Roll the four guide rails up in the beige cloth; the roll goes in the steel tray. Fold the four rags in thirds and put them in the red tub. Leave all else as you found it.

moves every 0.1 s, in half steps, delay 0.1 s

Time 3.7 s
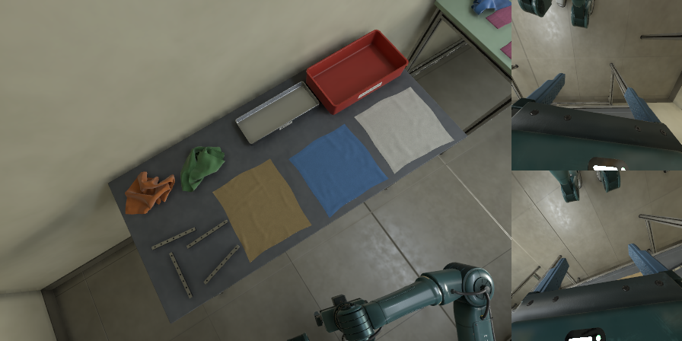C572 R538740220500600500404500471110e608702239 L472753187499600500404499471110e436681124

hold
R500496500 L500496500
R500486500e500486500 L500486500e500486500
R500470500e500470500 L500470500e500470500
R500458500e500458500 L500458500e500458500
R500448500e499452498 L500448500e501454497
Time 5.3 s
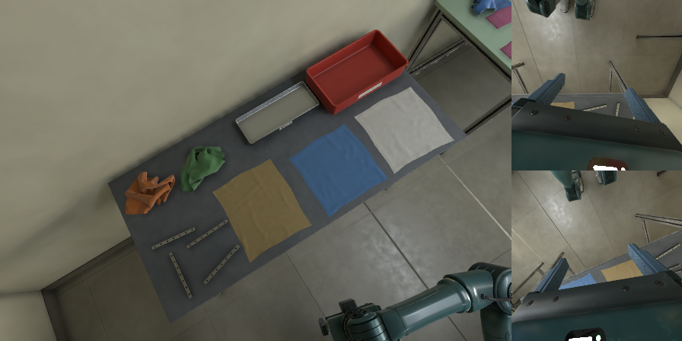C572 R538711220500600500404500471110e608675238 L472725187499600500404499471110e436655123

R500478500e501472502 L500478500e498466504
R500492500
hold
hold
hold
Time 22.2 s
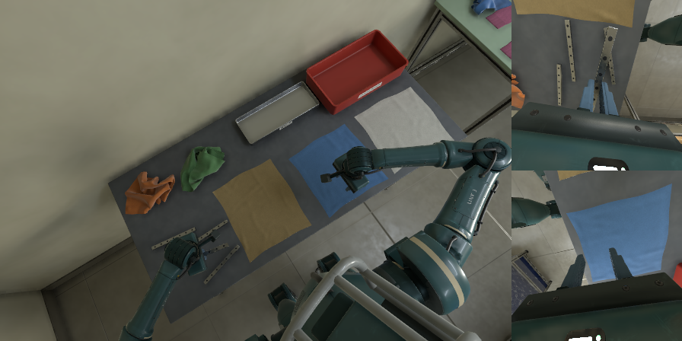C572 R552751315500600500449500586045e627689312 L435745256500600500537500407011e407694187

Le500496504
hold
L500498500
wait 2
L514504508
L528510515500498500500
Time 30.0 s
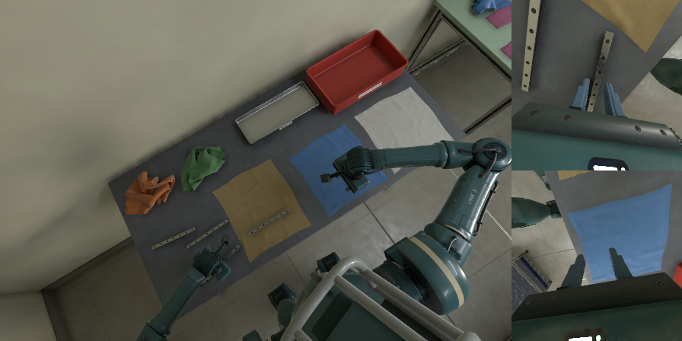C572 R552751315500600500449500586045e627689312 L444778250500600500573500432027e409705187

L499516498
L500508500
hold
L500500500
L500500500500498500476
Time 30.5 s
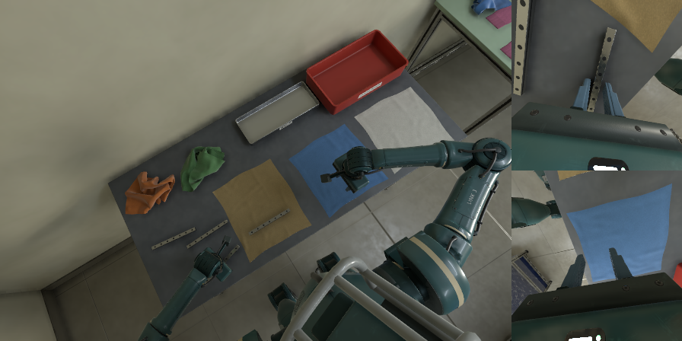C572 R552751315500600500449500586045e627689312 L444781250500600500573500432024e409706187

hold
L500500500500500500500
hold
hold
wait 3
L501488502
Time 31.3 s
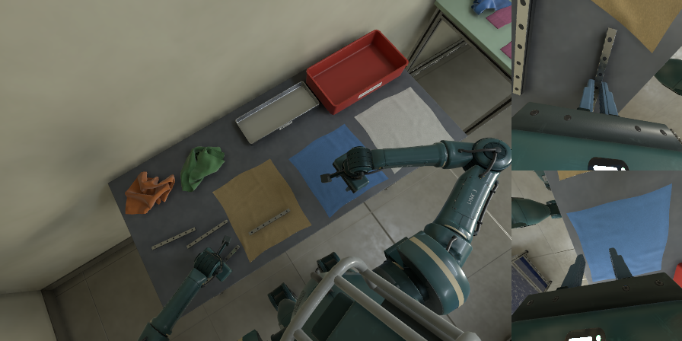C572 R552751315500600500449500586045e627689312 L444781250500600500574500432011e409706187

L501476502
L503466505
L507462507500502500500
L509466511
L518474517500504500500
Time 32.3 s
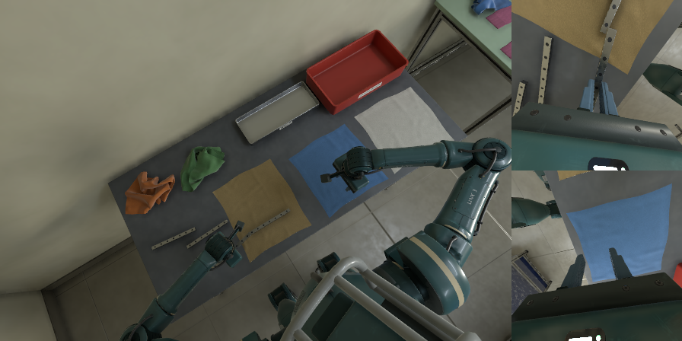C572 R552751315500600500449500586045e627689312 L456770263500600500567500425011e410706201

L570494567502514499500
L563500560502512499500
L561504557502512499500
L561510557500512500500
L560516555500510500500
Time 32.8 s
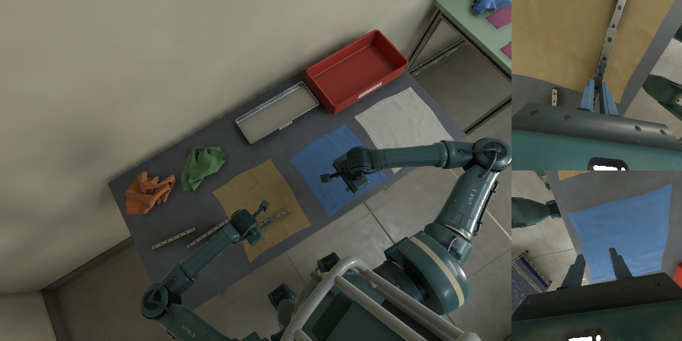C572 R552751315500600500449500586045e627689312 L473769280500600500557500418011e419710225

L551518548502508499500
L542520538502506499500
L529520524
L515520512501502502500
L506520506
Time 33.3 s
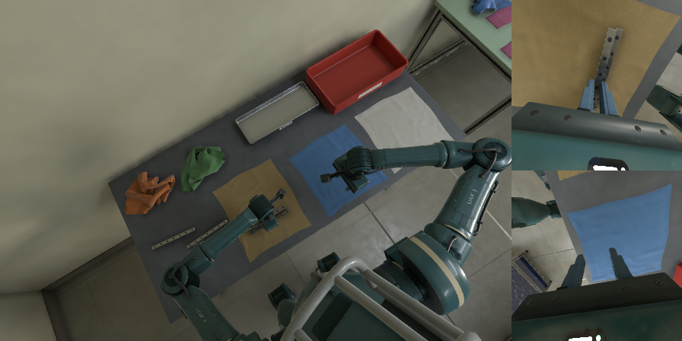C572 R552751316500600500449500586045e627689312 L484775290500600500552500415011e430714238

L503522501
L503518501
L500512500
L500506500
hold
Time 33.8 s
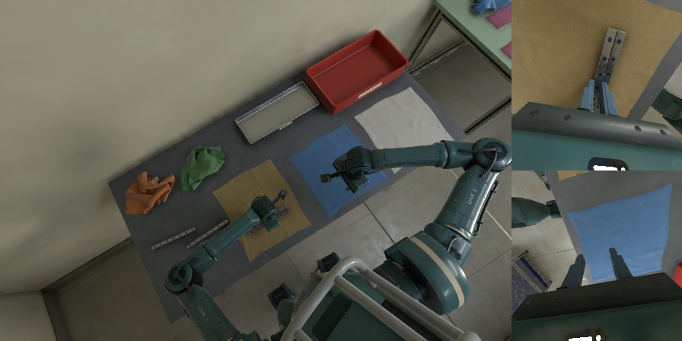C572 R552751315500600500449500586045e627689312 L485779290500600500552500414011e432716239

hold
L500502500
L500504500
hold
L501508497
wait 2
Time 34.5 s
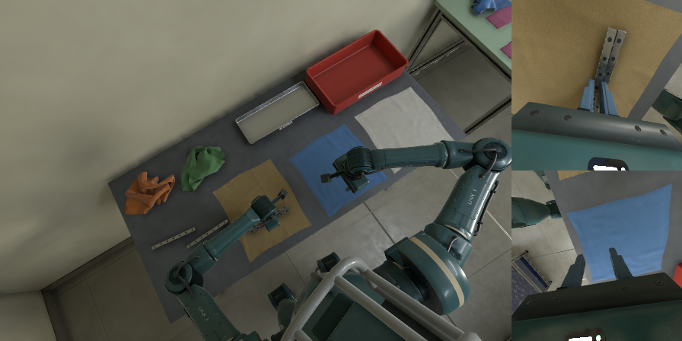C572 R552751315500600500449500586045e627689312 L485779291499600500552500414011e432716239

L501508497499500498510
L501508497499500498504
hold
hold
L498508501500500500504
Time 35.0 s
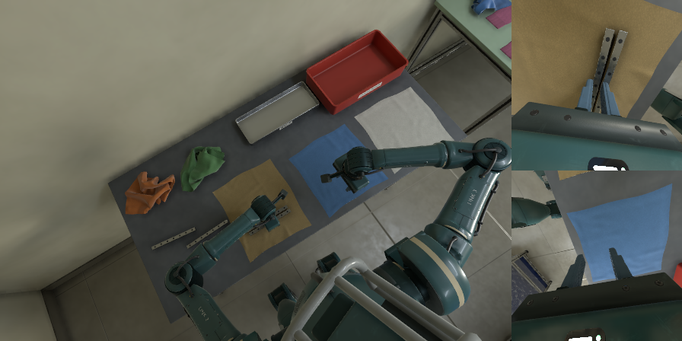C572 R552751315500600500449500586045e627689312 L485779290500600500552500414016e432716239

L498506501
L497504499501500502505
L499498498
L496488498
L492474498
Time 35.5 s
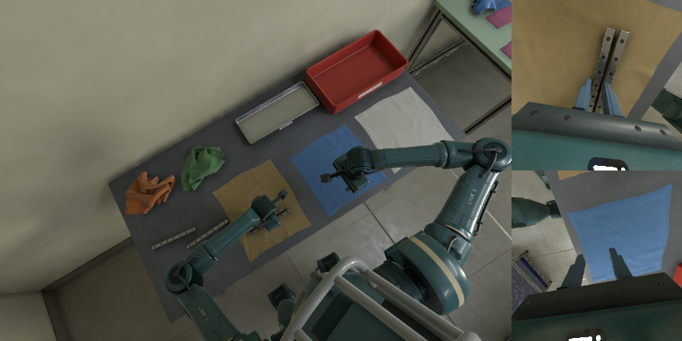C572 R552751315500600500449500586045e627689312 L485779290500600500552500414021e432716239

L490466499502500499505
L487466498
L481474495
L471482495
L454490491
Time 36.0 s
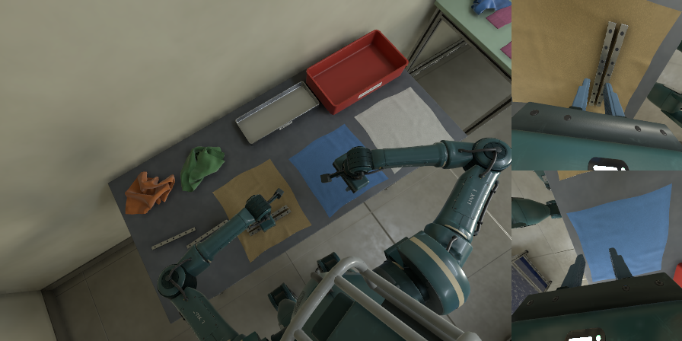C572 R552751315500600500449500586045e627689312 L481771289500600500551500414026e428712237

L435492486498498501500
L415494480498498501503
L399496478500498500500
L393498474500498500500
L390498474500498500500
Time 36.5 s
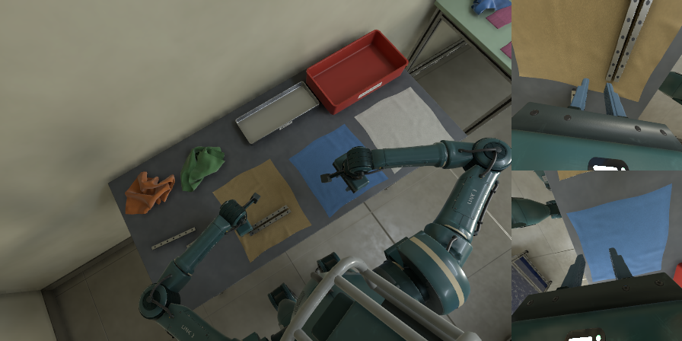C572 R552751315500600500449500586045e627689312 L460770285500600500553500415029e419709225

L398496476500498500500
L411498477500498500500
L428500483498498501500
L448502488
L463506490
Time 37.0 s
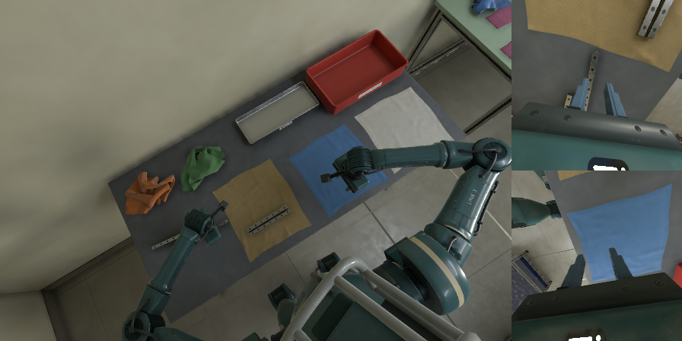C572 R552751315500600500449500586045e627689312 L437769279500600500554500416029e411705210

L471514492500498500500
L477518493
L480522494
L482520494
L489514497
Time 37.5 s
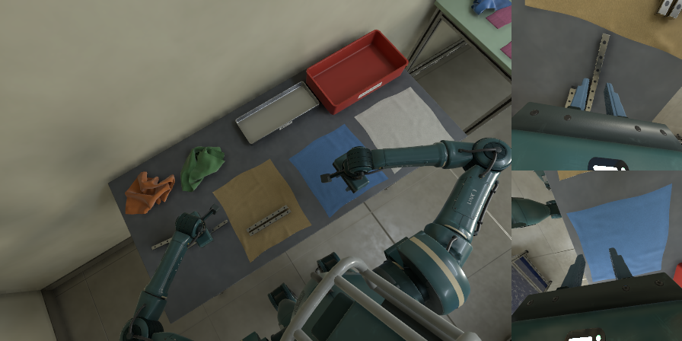C572 R552751315500600500449500586045e627689312 L430773277500600500555499416029e411705206

L494508499
hold
hold
hold
L500510500
L500518500500500500496
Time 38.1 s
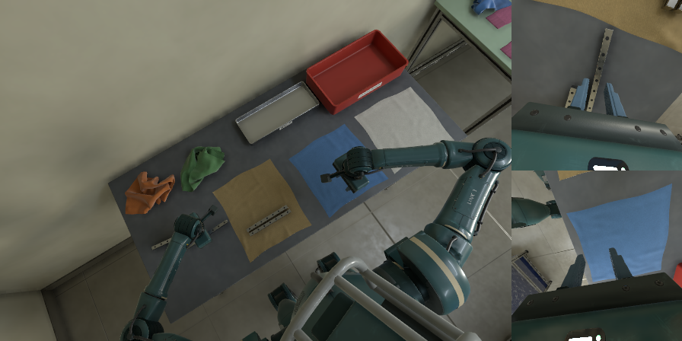C572 R552751315500600500449500586045e627689312 L429775276500600500555500416029e411706205

L502526499
L499526498500500500494
L499522498
L500516500
L500508500
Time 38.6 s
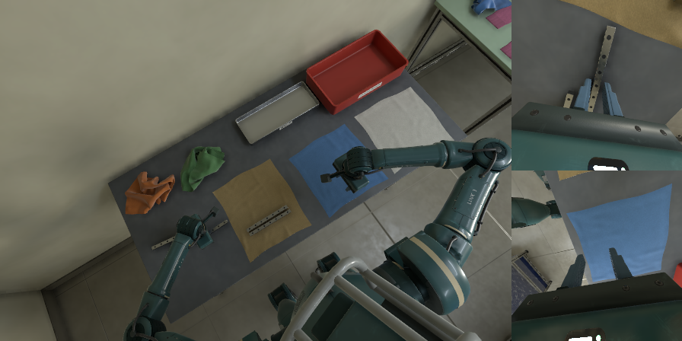C572 R552751315500600500449500586045e627689312 L429781276500600500555499416022e411708206

Le498494501
hold
L500500500501500502478
hold
L500500500500500500500
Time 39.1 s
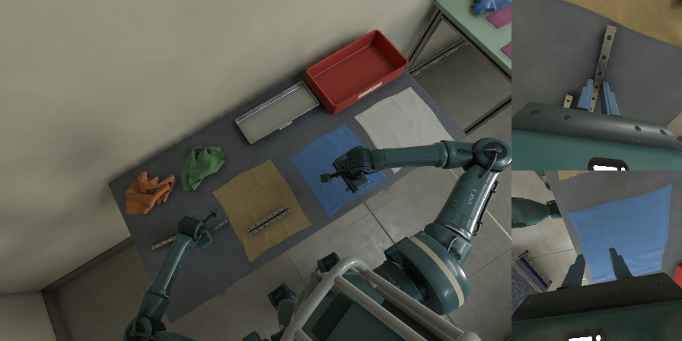C572 R552751315500600500449500586045e627689312 L429781276500600500555500416012e411708206

hold
hold
hold
L501488502
L503476501
L504466502
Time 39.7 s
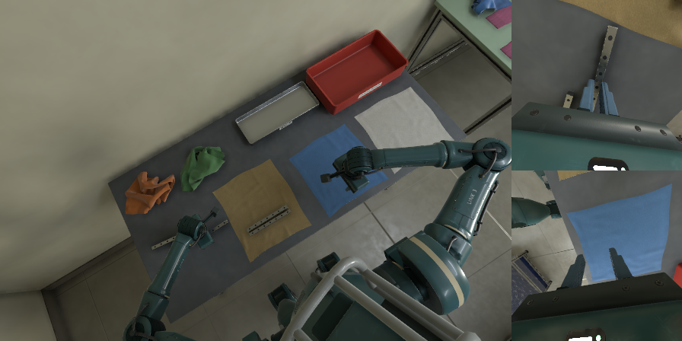C572 R552751315500600500449500586045e627689312 L429780276500600500555500416011e411708206

L506462501
L513464502
L523472502500502500500
L546476507
L571480508500502500500
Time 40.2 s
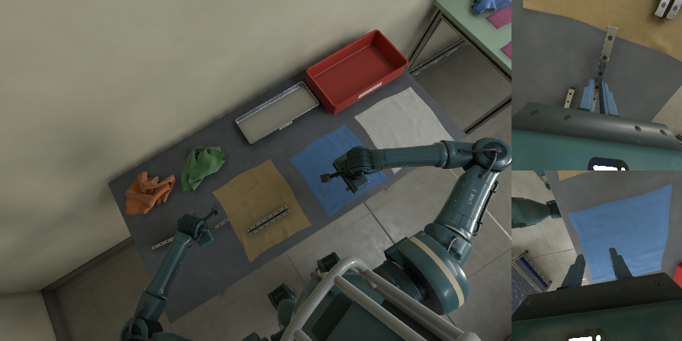C572 R552751315500600500449500586045e627689312 L433772277500600500554500416011e410705206

L593482511500502500500
L603484511499504498500
L604488513
L597494513
L592500516502502499500
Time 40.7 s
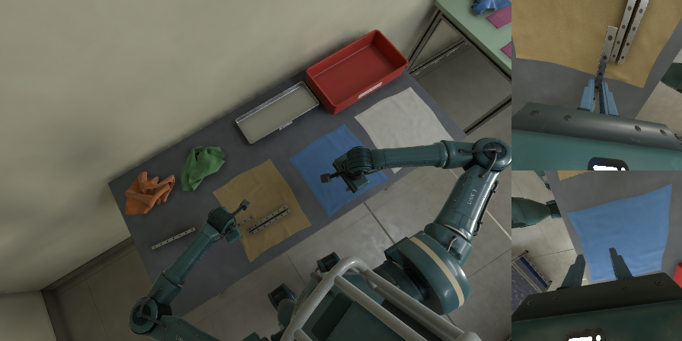C572 R552751315500600500449500586045e627689312 L458768280500600500553500415011e415707217

L585504516
L584508519
L580512519e542512556
L570516518500502500500
L557518516
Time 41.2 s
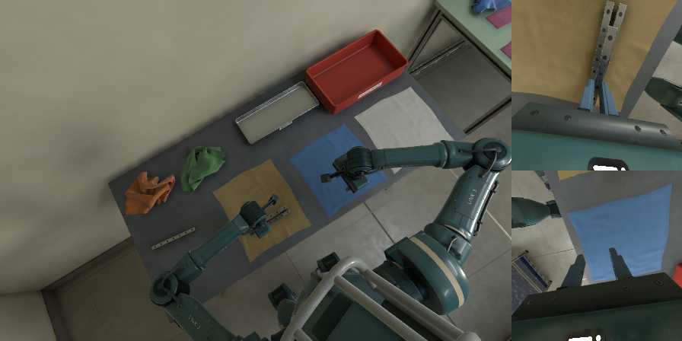C572 R552751315500600500449500586045e627689312 L480770285500600500552500414011e424711232

L537518510
L519518505
L508520502
L504524500
L501520502
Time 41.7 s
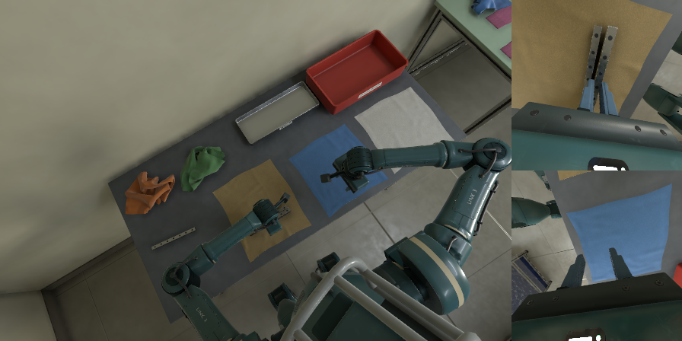C572 R552751315500600500449500586045e627689312 L487776287500600500551500414011e430714238

L500514500
L500506500
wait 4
L500500500
L500502500
hold
L500502500500500500510
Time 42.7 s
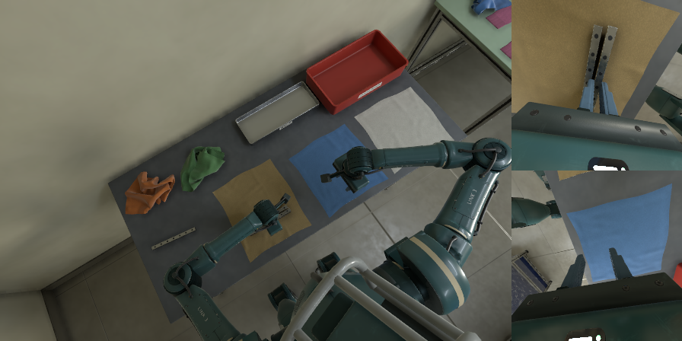C572 R552751315500600500449500586045e627689312 L487779287500600500551500414011e431716238

L500502500500500500505
hold
hold
L500500500500500500503
hold
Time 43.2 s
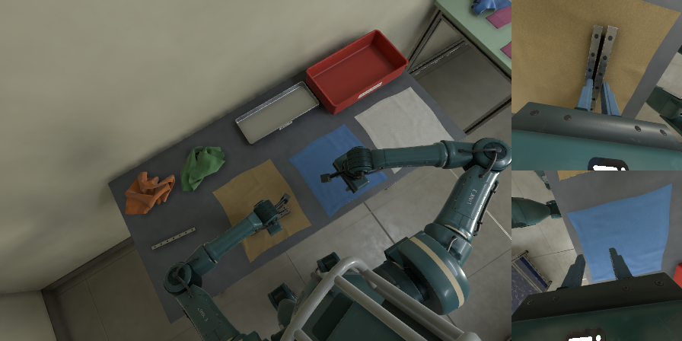C572 R552751315500600500449500586045e627689312 L487779287500600500551500414018e431716238

hold
L500498500
L499496498500500500503
L497488499
L494482499
L493476500
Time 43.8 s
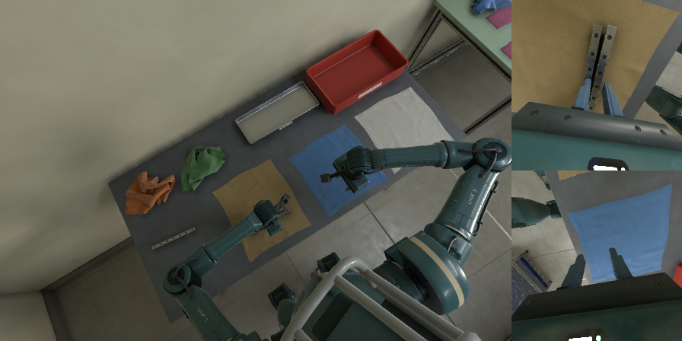C572 R552751315500600500449500586045e627689312 L487778287500600500551500414022e431715238

L492472498500502500503
L490472499
L487474498
L485482498
L479488496
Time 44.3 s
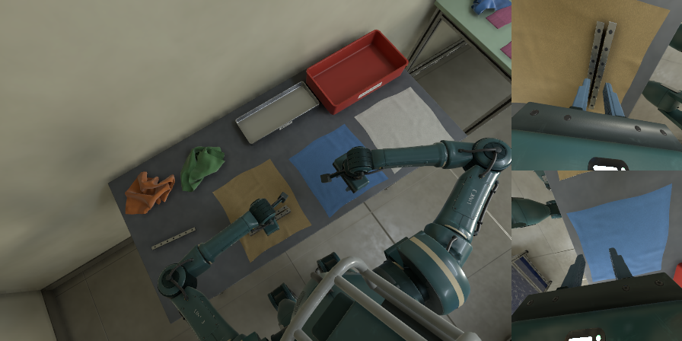C572 R552751315500600500449500586045e627689312 L484771286500600500550500414025e428712237

L468494494500502500500
L454496493
L436498492500502500500
L422498492500504500503
L408498488
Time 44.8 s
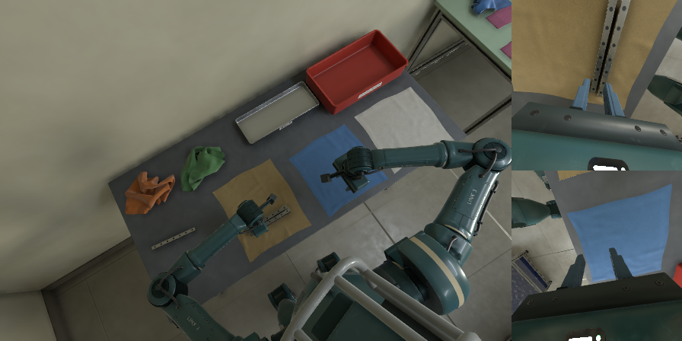C572 R552751315500600500449500586045e627689312 L474769285500600500549500413025e422709231

L400498486500502500500
L393498486500504500500
L387498485
L385498484498504501500
L387500485
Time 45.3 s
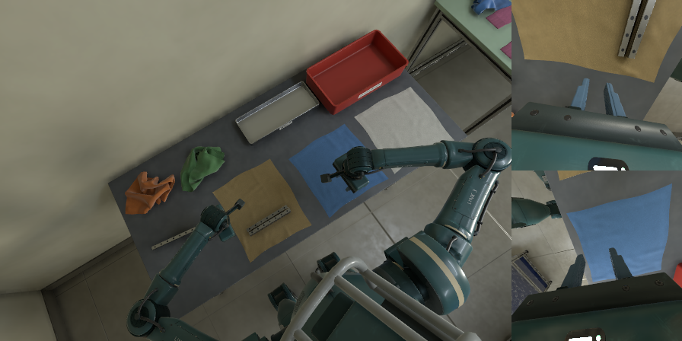C572 R552751315500600500449500586045e627689312 L447768281500600500546500411028e413705215

L390500485500502500500
L395500485500504500500
L402500485
L414500487499502503500
L427500488499502503500
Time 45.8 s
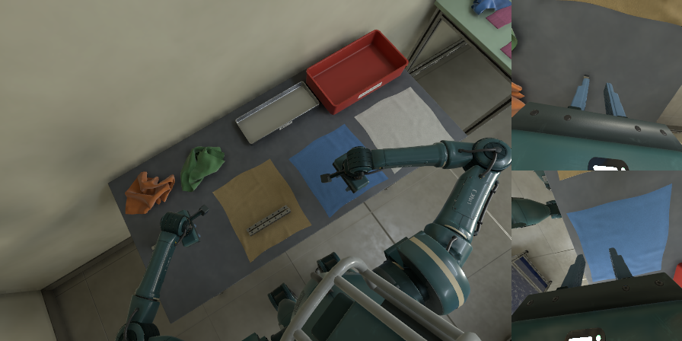C572 R552751315500600500449500586045e627689312 L422768277501600500544500410028e409702203

L442500489
L457502491500502500500
L468504494
L472510493500502500500
L477514493
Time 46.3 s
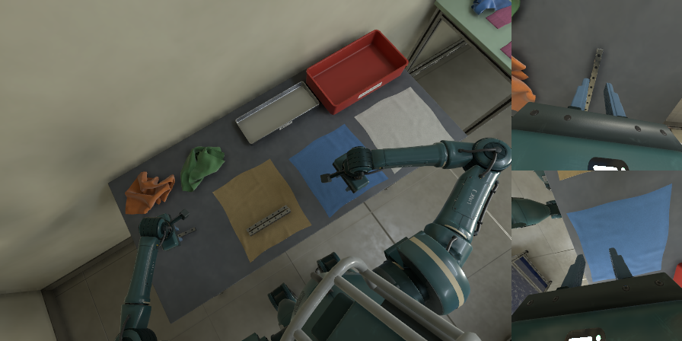C572 R552751315500600500449500586045e627689312 L405768274500600500542500409028e409701201

L480518494
L481520495501502502500
L483518496
L486516497
L491512496
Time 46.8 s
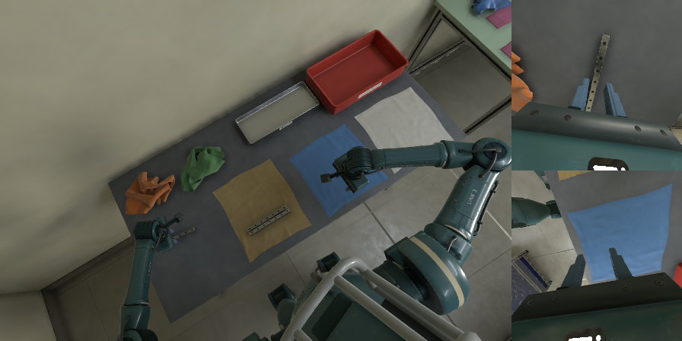C572 R552751315500600500449500586045e627689312 L399773273500600500541500409028e409703200

L494510499
hold
hold
hold
L500508500
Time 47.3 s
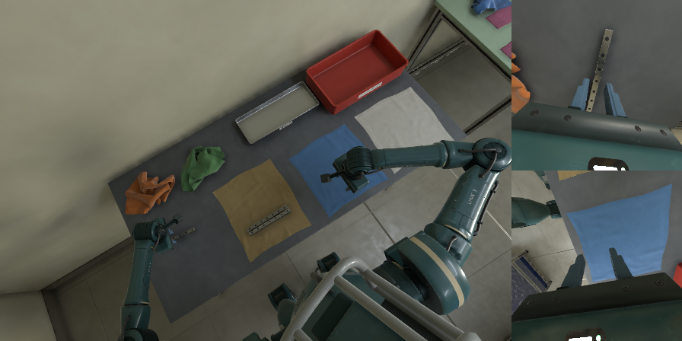C572 R552751315500600500449500586045e627689312 L398775272500600500541500409028e409703200

L500518500500500500496
L499526498
L497526499500498500500
L500522500
L501516502
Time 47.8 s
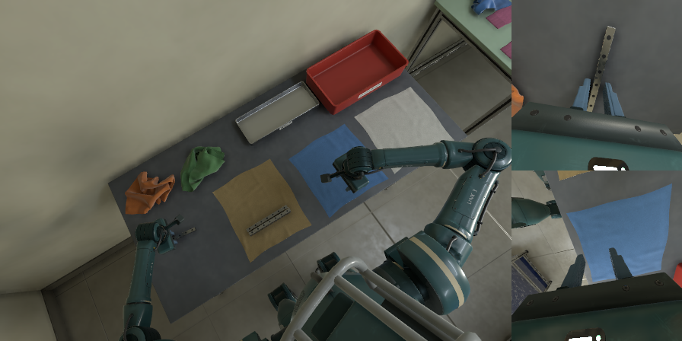C572 R552751315500600500449500586045e627689312 L397780272500600500542500409024e410705201

L498508501
L497502499500500500497
L500500500
L500500500500500500476
hold
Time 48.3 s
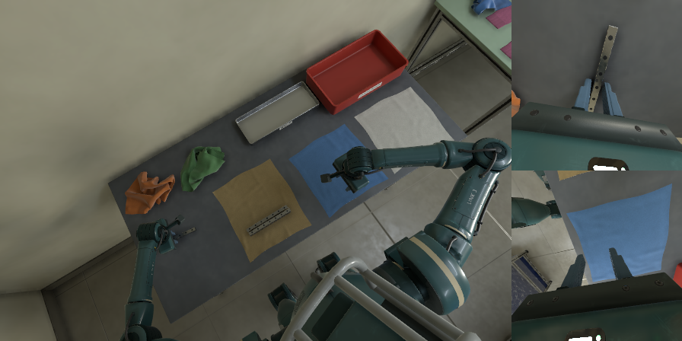C572 R552751315500600500449500586045e627689312 L397781272500600500542500409017e410706201

hold
hold
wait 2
L503488501
L504474500
L507462503
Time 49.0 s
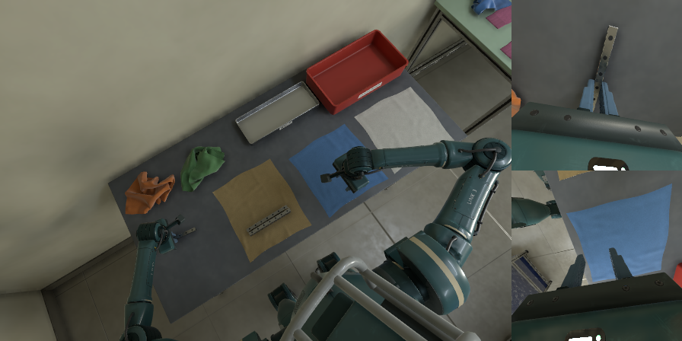C572 R552751315500600500449500586045e627689312 L398780272500600500541500409011e410706201

L511458503
L517464504500498500500
L521472504
L536478506499498498500e498486504
L556482508499498498500
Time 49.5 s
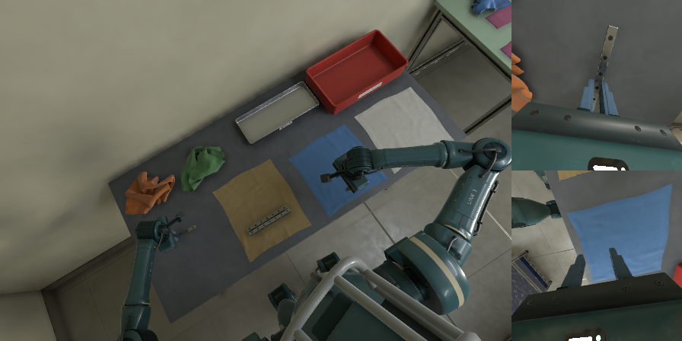C572 R552751315500600500449500586045e627689312 L402771273500600500543500410011e409703200

L577484511500496500500
L592486512500496500500
L603486514500496500500
L609488517500496500500
L609490517499496498500
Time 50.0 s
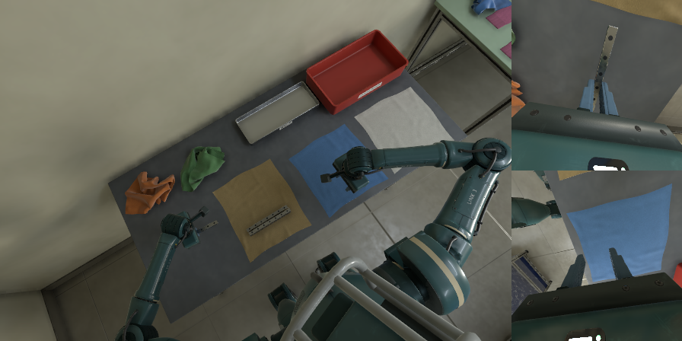C572 R552751315500600500449500586045e627689312 L425768276499600500546500411011e409702203

L607492517501496497500
L599494516501496497500
L590496517500496500500
L584500519
L585502520500498500500
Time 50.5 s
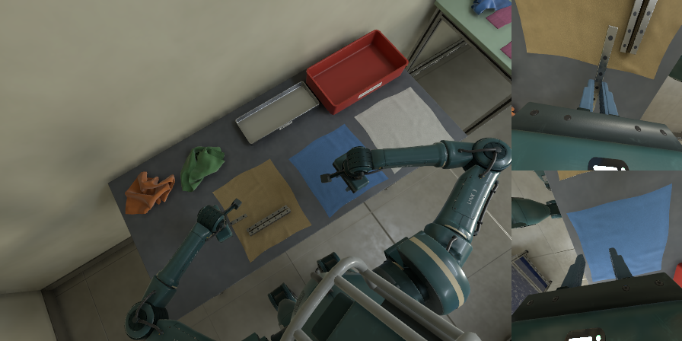C572 R552751315500600500449500586045e627689312 L450766281500600500549500413011e413705215

L586504522
L585506520501498497500e532508556
L581508521e536508555
L576508521500498500500
L567510517
